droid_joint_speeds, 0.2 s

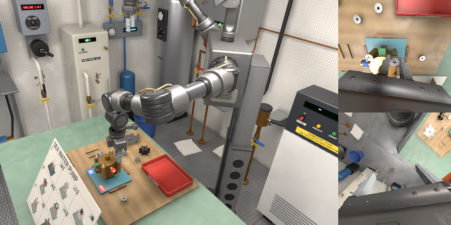R joints 141 8 -141 64 -85 61 125, 572 -241 543, 0 0 -100, 0 100 0, 110. L joints 92 55 -108 100 -73 -2 166, 487 412 134, 0 0 -100, -51 86 0, 24. Torso joints 887. Base. Camera 235 1295 909, 4 -86 -51, -99 -9 7

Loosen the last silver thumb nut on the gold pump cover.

[0.00, 0.00, 0.00, 0.00, 0.00, 0.00, 0.00, 0.00, 0.05, -0.01, -0.08, 0.01, 0.05, 0.02, -1.62, 0.64, 0.000, 0.000, 0.000, 0.00]
